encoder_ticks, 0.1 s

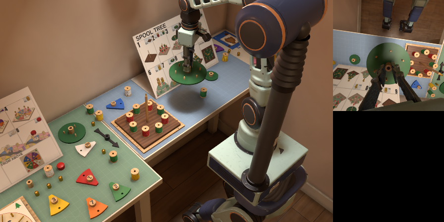R joints 18 11 12 111 -3 59 -30, 443 -60 219, -1 0 -100, -41 91 0, 20. Torso joints 333. Base. Camera -401 780 1125, 54 -46 -70, -65 -76 0
2257,2178,2179,3306,2014,2716,1711,20,333,0,0,2048

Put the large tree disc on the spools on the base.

2200,2166,2209,3290,2019,2746,1794,12,333,0,0,2048
